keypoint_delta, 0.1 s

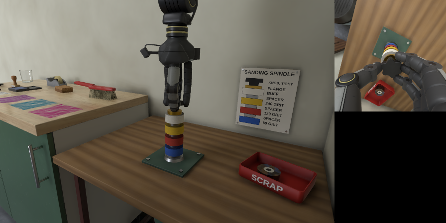R 25 138 584, -1 100 -1, 18 1 98, 39, tips 0 -29 175, 30 18 176, 0 33 179, -30 19 176. Base. Camera 335, 0 28 96, 100 0 0

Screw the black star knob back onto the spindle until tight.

R497499501492500518513500483t500512497i500500500m500486497r500500500 B500500500
